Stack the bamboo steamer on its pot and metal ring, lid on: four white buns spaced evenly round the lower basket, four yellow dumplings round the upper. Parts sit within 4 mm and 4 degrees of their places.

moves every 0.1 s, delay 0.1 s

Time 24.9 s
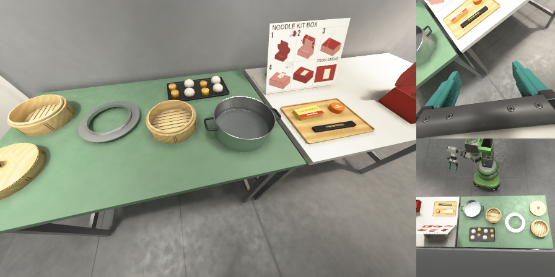C553 R620557244512570571596510474094e608584155 E502554

hold
R500498500
R500492500e500492500
R500485500e499485500
R500479500e500479500
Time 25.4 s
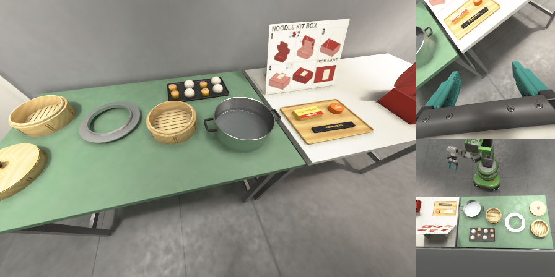C553 R620555244512570571596510474094e608583155 E502554

R500474500e504474500
R500474500e504474500
R500478500e501478500
R500480500e499481500
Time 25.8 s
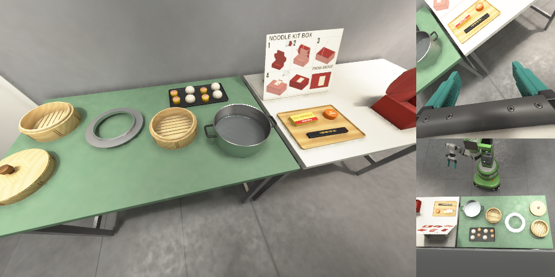C554 R623552244512570571596510473094e611580155 E502554

R500479500e499480500
R500479500e499479500
R500478500e500479500
R500479500e500480500
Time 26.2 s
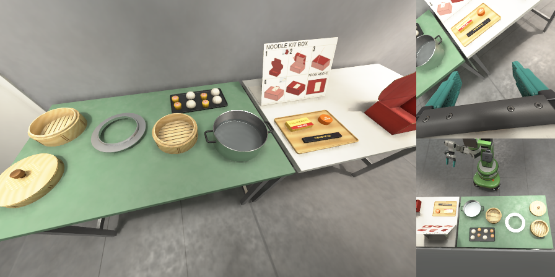C554 R621552241513570571595510472094e608580153 E502554

R500481500e499481500
R500485500e496485500
R500491500e495491501
hold
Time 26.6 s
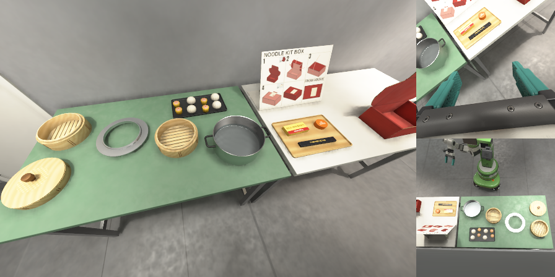C554 R622553245513570571596510473094e609580157 E502553

hold
hold
hold
hold
B501502500
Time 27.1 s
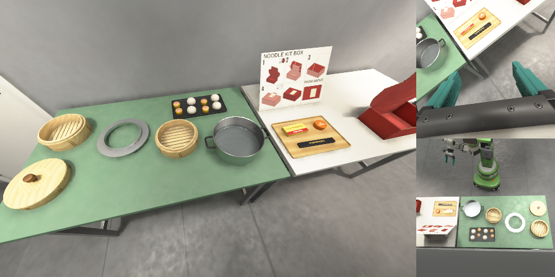C554 R622555243513570571596510473094e609582154 E502554

B504507500
R499499500 B508514500
B512521500
B515527501
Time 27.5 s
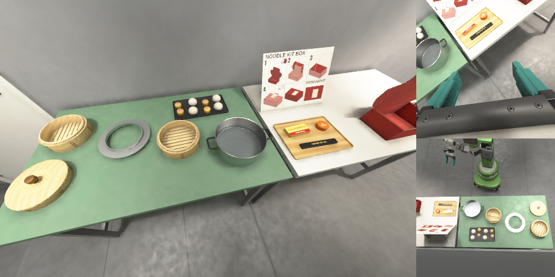C554 R621555244512570571596510473094e608581156 E502554

B519534501
B522540500
B525546500
B528550501
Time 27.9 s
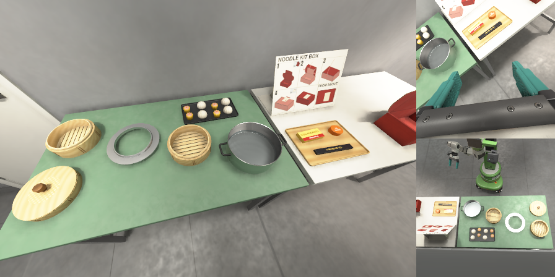C553 R619554243513570571596510472094e605580154 E502554

B530554501
B531557501
B532558501
B533559501
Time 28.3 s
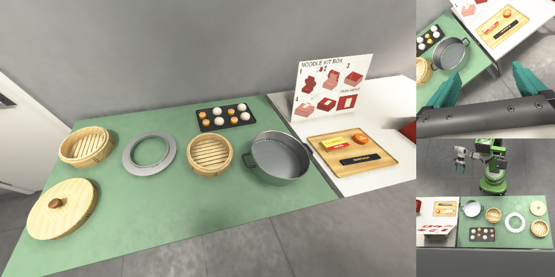C554 R616556244513570571595510472094e602582155 E502554

B533560501
B533559501
B532557501
B530554501
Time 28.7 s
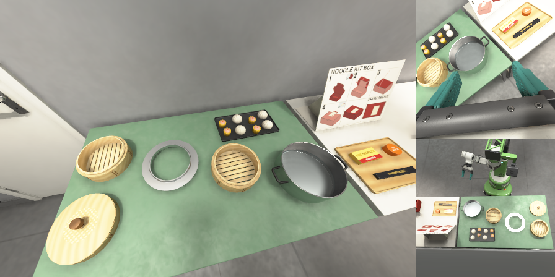C553 R618556244514570571595510471094e603583156 E502554

B528550501
B525545500
B522540500
B520535501
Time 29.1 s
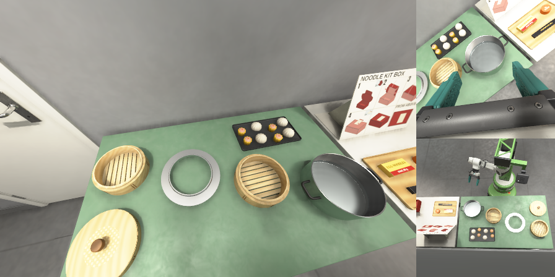C554 R621555244513570571596510473094e606581157 E502554

B516529501
B512522500
B508514500
B504506500
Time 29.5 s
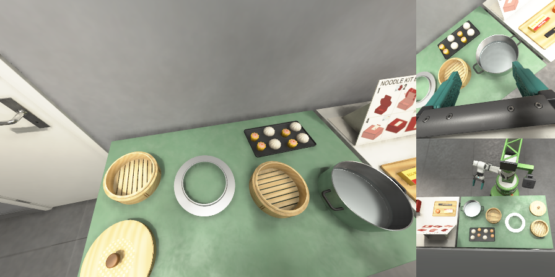C554 R620554243513570571595510472094e606581155 E502554

hold
hold
hold
E496500
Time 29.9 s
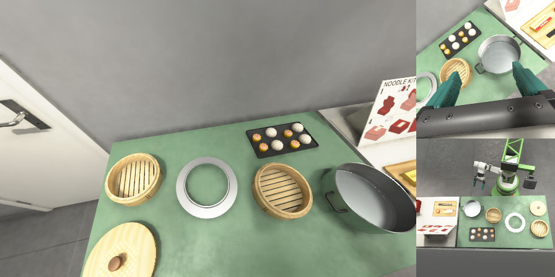C554 R620553239513570571595510472094e606579151 E502554

E476499
E447497
E421495
E412495
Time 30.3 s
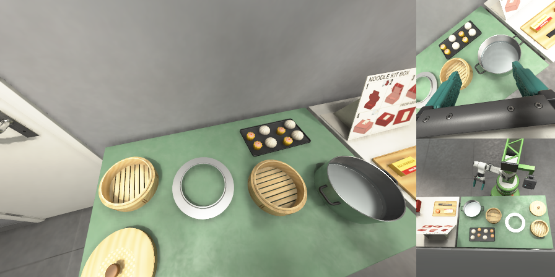C554 R620553246509570571597510477094e610579157 E496553

E425496
hold
hold
hold
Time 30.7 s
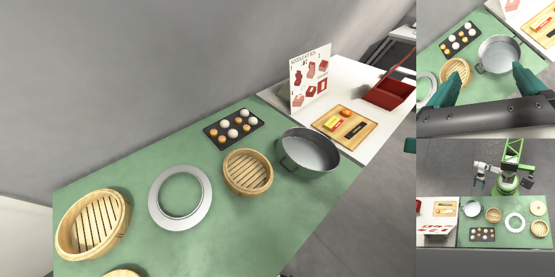C552 R605555289483570570599510513094e628582203 E477552

hold
hold
hold
hold
R489500502500500500472
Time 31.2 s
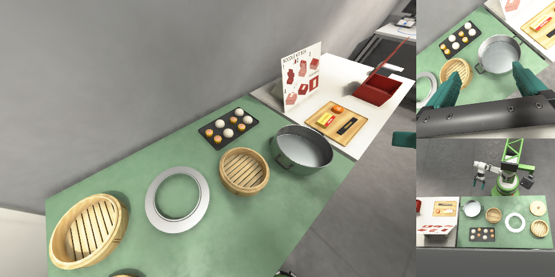C553 R602555294481570569598510517094e628581208 E476552

R476502505500499500500
R461506507499496499500
R452509509498492499500
R447513509498488499500
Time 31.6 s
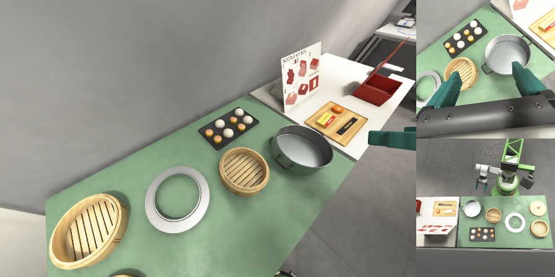C553 R590556296479570568597509521088e630581213 E476552

R449515508498486499500
R466511505499490499500
R485505502499495500500
R493502500
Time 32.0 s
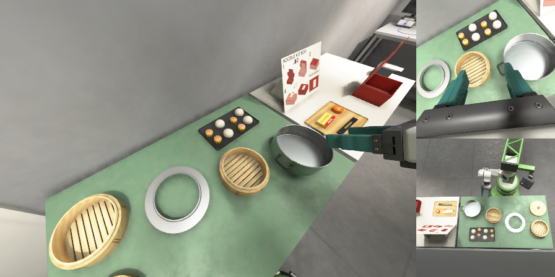C553 R572562299470573562593509536066e630581225 E476552

R494502501500498500500
R494502501500498500500
R495502501499498500500e502497502
R495502501499498499500e503496502
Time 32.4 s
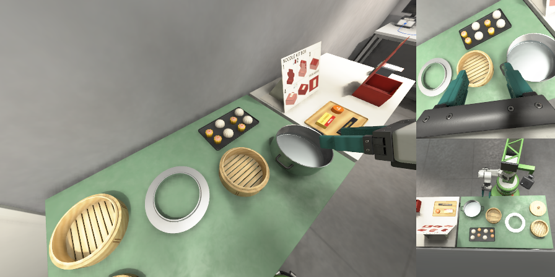C553 R569563299468573560592509538066e630581227 E476552

R494502501500498499500e502497502
R492499503501497499500e513481495
R491496505502496499500e530448482
R492498504501496499500e537422470
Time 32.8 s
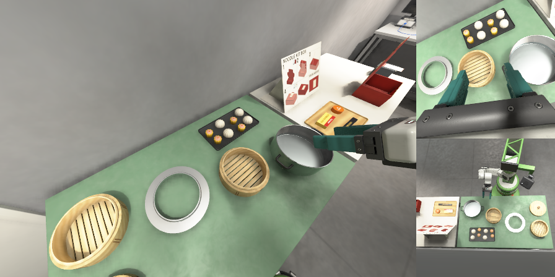C553 R566563301466573559590507542066e633577227 E476552

R494503500499498500500e531411465
R497507497498499502500e517413468
R496506498498499501500e510422481
R495503500499498501500e502430493
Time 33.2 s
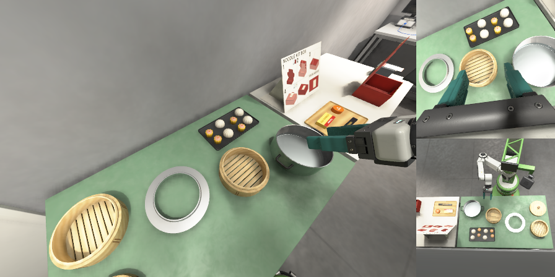C553 R564565301465574557589508545066e645541215 E476552

R494502500e497434498
R495503500500498500500e492433503
R491505501500497500500e485423514
R489506502499496500500e480427523
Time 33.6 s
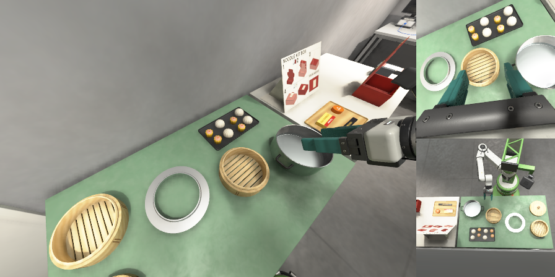C553 R561566301463575556588508547066e645511215 E476552

R488506501499496499500e490467523
R487506502500495499500e505511520
R485506502500495500500e513537519
R486506502499496500500e511537520
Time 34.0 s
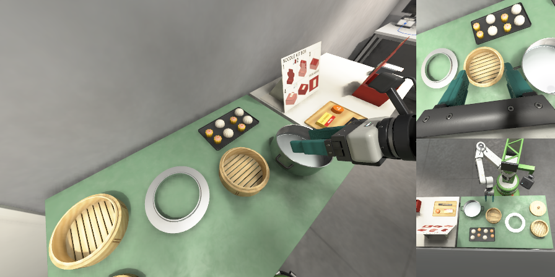C553 R556569302460575552584508553066e641495224 E476552

R486506501499496499500e505522522
R477511503499492498500e499511539
R462520505499487497500
R453526507498484497500
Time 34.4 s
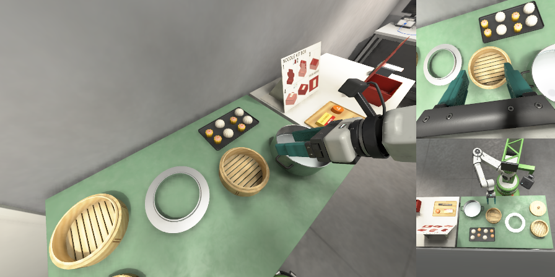C552 R546574303456577547579507561066e644507236 E476552

R451527507498483497500
R452527507499483497500
R453528507499483496500
R454528506499483496500e462516560
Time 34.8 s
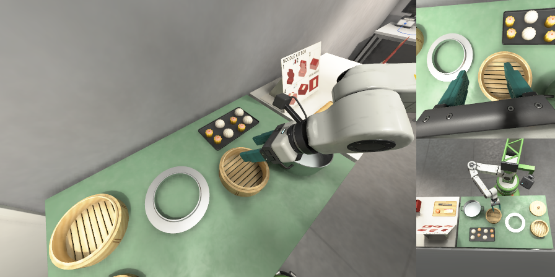C553 R525586306450580533561505579066e635516269 E476552

R454529506499483496500e457515555
R455530507500483497500e455518548
R455530507500483497500e455518542
R456530506500483496500e452517538
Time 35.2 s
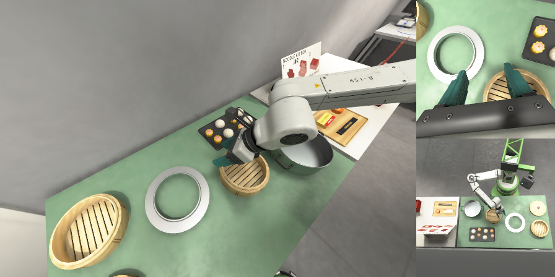C553 R505599309448583519538504592066e616523293 E476552

R456530506501483496500e451518533
R456531507501484497500e450519528
R457532507501484497500e449522523
R457531508501486497500
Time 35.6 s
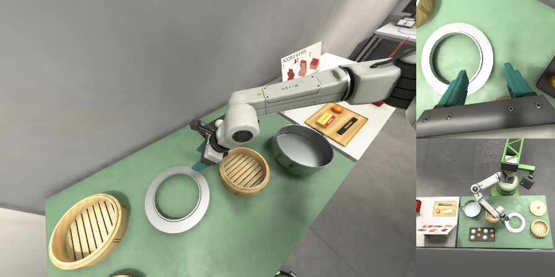C553 R485613312450586506514501599066e595531308 E476552

R458531508501489498500
R464527507501493499500
R473520505
R484511503
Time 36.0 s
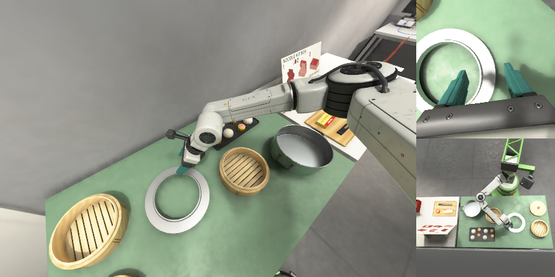C553 R470625315452588500500500600066e575542314 E476552

R494504501500500500500
R499500501
hold
hold
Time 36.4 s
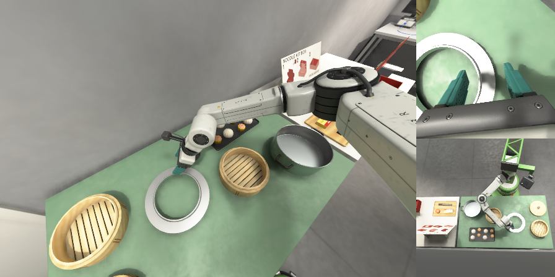C553 R466628316452588499499500600066e570544315 E476552

hold
R501508499
R502517498
R502524498
R501525499
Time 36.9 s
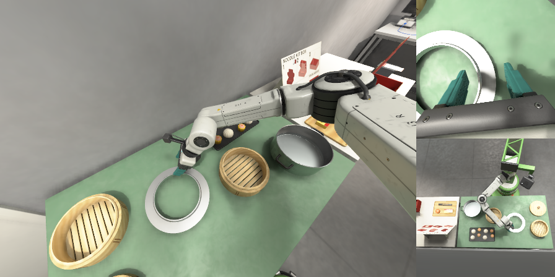C553 R466632315452588499499500600066e570547314 E476552

R500521499
R500514499
R500506500
hold
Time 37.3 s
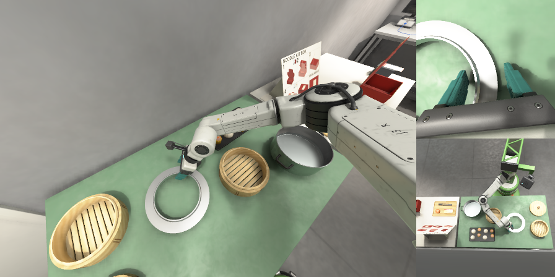C553 R466640315452588499499500600066e568553313 E476552

hold
R500499500500500500460
R500500500500500500460
R500500500500500500460
R500500500500500500460
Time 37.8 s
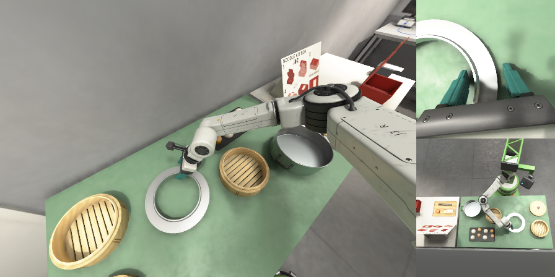C553 R466641315452588499499500600057e568553313 E476552

R500499500500500500460
R500499500500500500460
R501499500500500500490
R501499500500500500490
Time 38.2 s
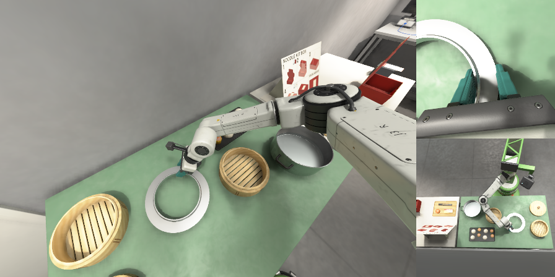C553 R466641315452588499499500600038e568553313 E476552

R500499500500500500490
hold
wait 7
R500498499
hold
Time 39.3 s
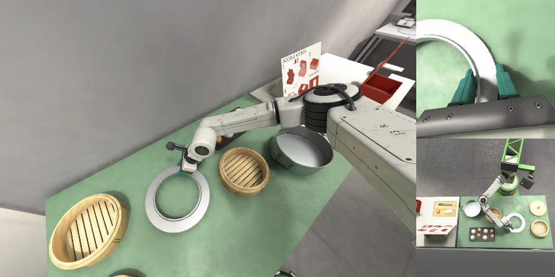C553 R466641315452588500499500600038e568553313 E476552

hold
hold
R500490499
R502480500
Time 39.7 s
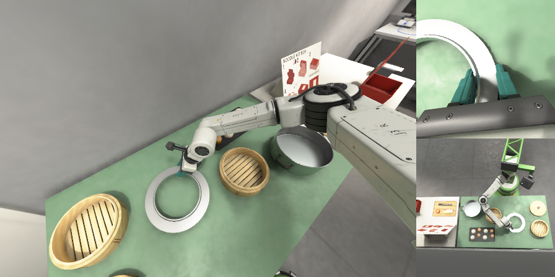C553 R466641315452588500499499600038e568552313 E476552

R509468501499503500500
R519460502499506501500
R530460502499510500500
R538466503498515500500
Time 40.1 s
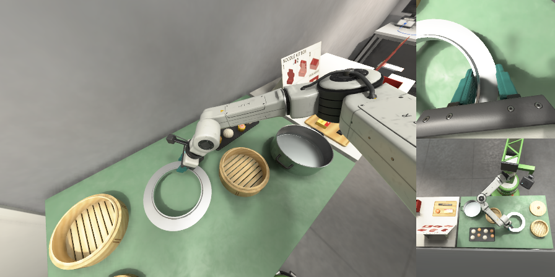C553 R470629316452588503504499600038e574543314 E476552

R542474504498517500500
R543480504499518500500
R543484504499518500500
R544486504498518500500
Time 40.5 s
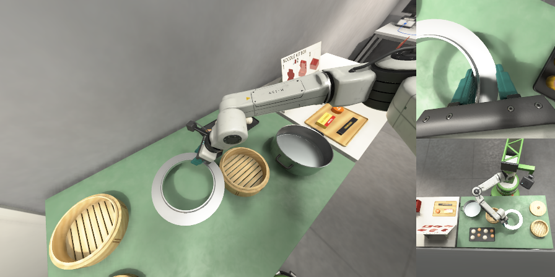C553 R488617318454588515528499596038e591533310 E476552

R545488504498519500500
R545490504499519500500
R545492504499518501500
R546493504499518501500
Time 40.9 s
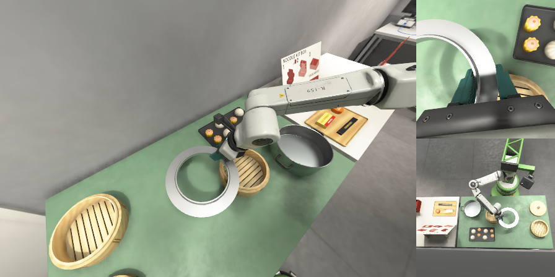C553 R507612320460588527554499584038e607530301 E476552

R546494504499518501500
R546495504499519500500e530494471
R546496504499519500500
R546496503499518501500
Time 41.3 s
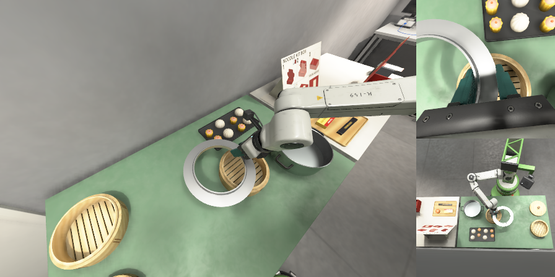C553 R528610322469588537576499565038e622529288 E476552

R547497503499518501500
R547497504499519501500e522495468
R546499504499519501500e519495469
R547499503500518501500
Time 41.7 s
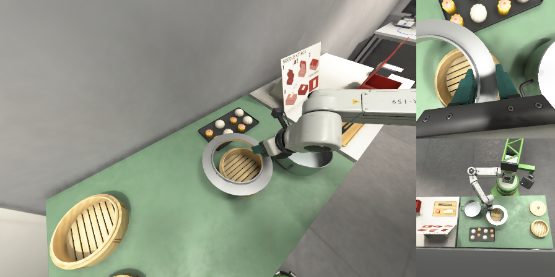C553 R548609324481588544591499541038e633528274 E476552

R547499503500518501500
R547500503500518501500
R547501503500519501500
R547501502500519501500e510498473
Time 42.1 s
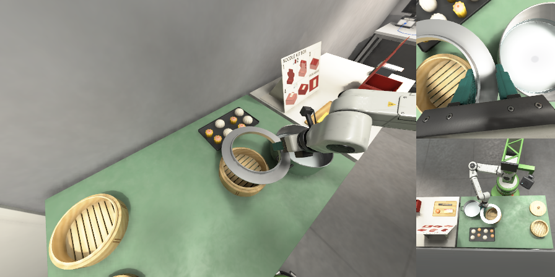C553 R569609326494588548599499514038e640527260 E476552

R546501502500518501500
R547502503500518501500
R548503503500519501500
R550503502500518501500
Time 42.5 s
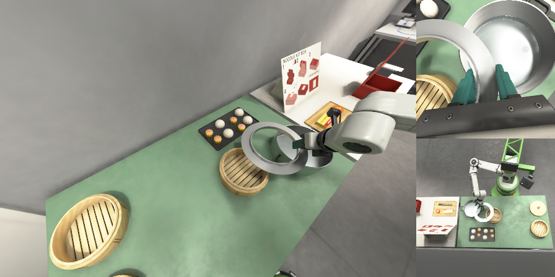C553 R590611327508588547599499486038e644527249 E476552

R551503502500515501500e505499479
R550504503501511501500e504497480
R542504503501506501500
R530503501501503501500
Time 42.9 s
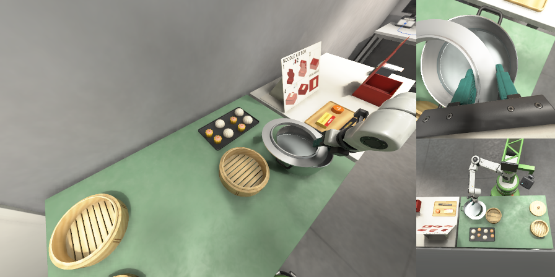C553 R612612328518588544593499463038e645527241 E476552

R515501500
R504499500
hold
hold
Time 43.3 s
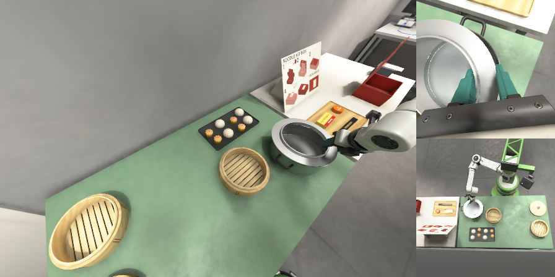C553 R620613329520588544592499461038e646526238 E476552

R506502501501500502500
R513506502
R514512501
R510516501
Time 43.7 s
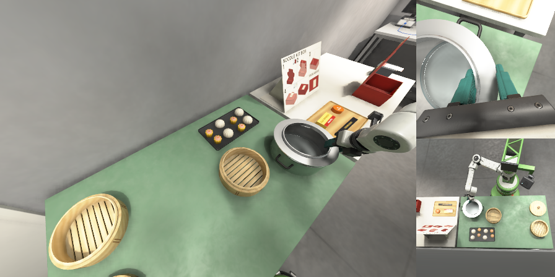C553 R624616329519588544592500461038e646527237 E476552

R505515500
R501511500500500501518
R499505500
R499501500
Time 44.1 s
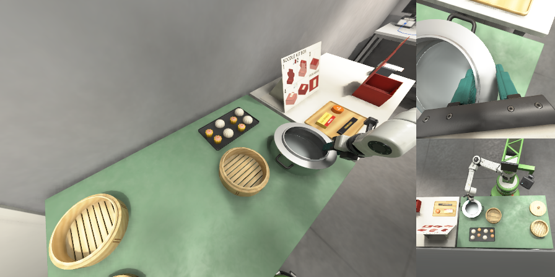C553 R626622330519588544592499461038e646532237 E476552

hold
hold
hold
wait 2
R500491500
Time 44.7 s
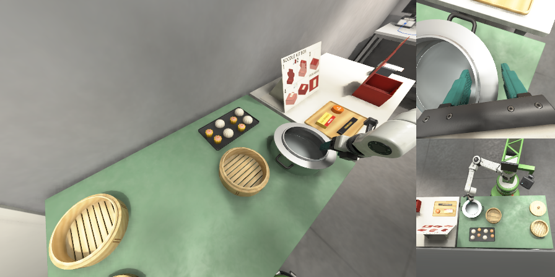C553 R626622330519588544592500461056e646532237 E476552

R498481499500500500490
R486476495
R471476491500499500500
R458481488500498500500e499490507
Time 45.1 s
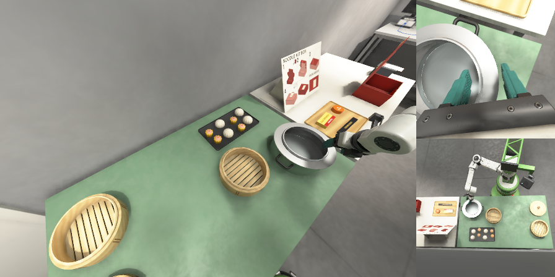C553 R623615329518588544592500461055e646528236 E476552

R451488486499498500500e498495514
R447493486499498500500e497503521
R446497485500498500500e496508524
R447499485500497500500
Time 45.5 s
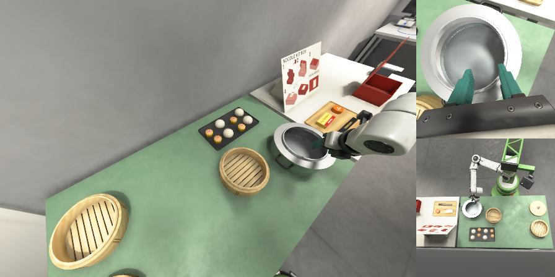C553 R603609323517588544593500463046e645526241 E476552

R447501485
R447504485499498500500
R447506485499497500500
R449511485e480527544
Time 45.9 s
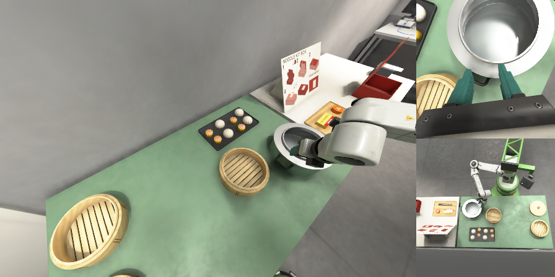C553 R580610316516588545594500467046e642534255 E476552

R453516486500498500500e475531542
R463517489e478529532
R476516492e483523520
R488509496
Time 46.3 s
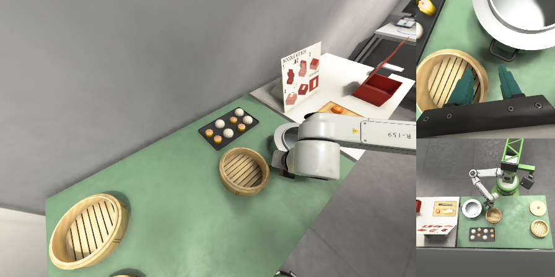C553 R560616310514588545595500470046e632546272 E476552

R496503499
hold
hold
hold
hold
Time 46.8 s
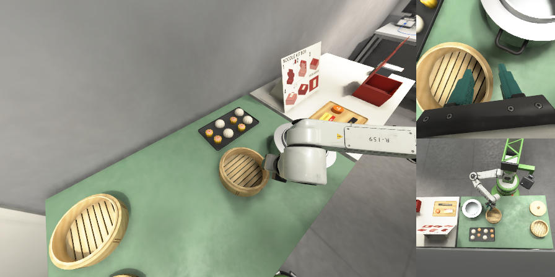C553 R557619310514588545595500470046e629549274 E476552

R501500500
hold
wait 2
R500506501
R500514501
